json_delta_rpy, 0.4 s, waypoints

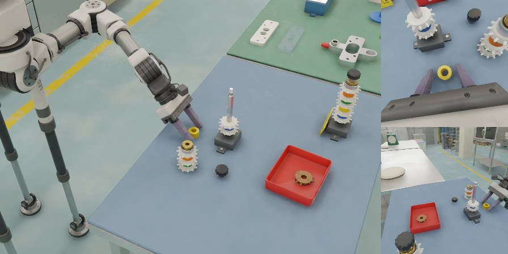R 710 190 18, 66 0 -75, 2 -100 2, 54. Camera 1188 -714 936, -36 66 -66, 88 47 0

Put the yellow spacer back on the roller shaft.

{"arm": {"position": {"x": 0.0, "y": -0.1, "z": 0.0}, "rotation": {"roll": 0.4, "pitch": 0.2, "yaw": 0.0}, "grip": 0.04}}
